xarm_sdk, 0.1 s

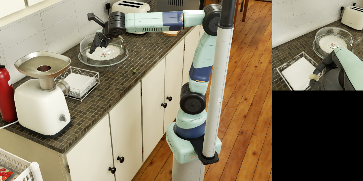R 254 407 271, 13 54 -83, 97 -24 0, 4, tips 16 32 124, 16 58 126, 7 44 68, -10 41 60, -21 40 55. Camera -1044 551 894, 81 -21 -55, -27 -96 -3
arm.set_servo_cartesian([254.1, 406.9, 271.2, -179.9, -33.4, 76.2])
arm.set_gripper_position(33)
arm.move_thumb(16.0, 32.0, 124.3)
arm.move_index(16.1, 57.8, 126.1)
arm.move_middle(6.6, 43.7, 67.9)
arm.move_ring(-9.8, 41.0, 60.4)
arm.move_little(-21.1, 40.4, 54.7)

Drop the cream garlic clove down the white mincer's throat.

arm.set_servo_cartesian([228.0, 447.4, 320.2, -179.9, -33.5, 77.1])
arm.set_gripper_position(4)
arm.move_thumb(16.9, 37.3, 122.9)
arm.move_index(16.8, 52.4, 124.6)
arm.move_middle(6.6, 43.7, 68.0)
arm.move_ring(-9.9, 41.0, 60.3)
arm.move_little(-21.1, 40.2, 54.3)
